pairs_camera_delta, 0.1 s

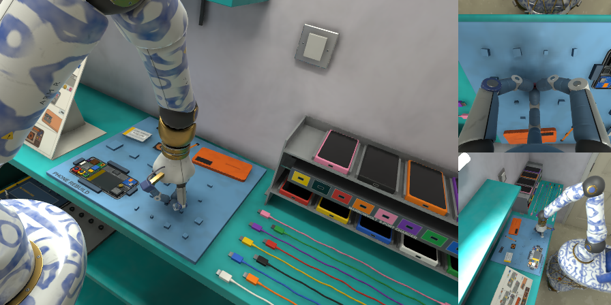R -138 118 736, -16 80 58, -52 -57 64, 5, tips 0 -11 133, 10 6 133, -8 5 133. Base. Camera 1375, 17 -80 -57

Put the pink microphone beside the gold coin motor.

position x=-46 y=-18 z=+9 rotation rx=-0.1 ry=+0.0 rz=+0.1 grip=-5 thumb thumb_x=+0 thumb_y=+2 thumb_z=-2 index index_x=-3 index_y=-2 index_z=-3 middle middle_x=+3 middle_y=-2 middle_z=-2 | base forward=+0 left=+0 turn_left=+0.0
